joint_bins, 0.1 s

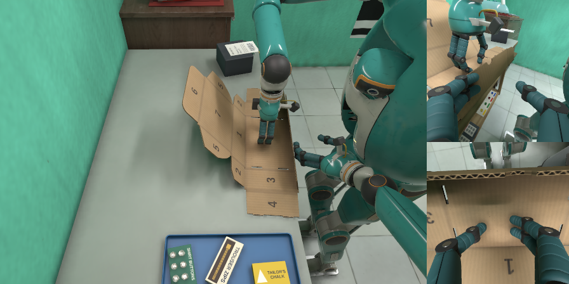R joints 79 36 -85 110 73 -78 6, 349 -39 820, 1 0 -100, 7 100 0, 40, tips 0 -28 146, 12 28 147, -12 29 147. L joints 25 67 -76 138 143 15 -12, 231 41 860, 35 -87 -34, -91 -40 8, 62, tips 0 40 145, 12 -40 147, -12 -38 147. Torso joints 487. Base. Camera 514 585 1500, -1 -65 -76, -100 2 0

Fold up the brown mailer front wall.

128 128 128 128 128 128 128 86 128 128 128 128 128 128 128 128 128 102 126 151 124 113 109 130 127 128 128 128 128 128 128 128 128 128 128 128 128 128
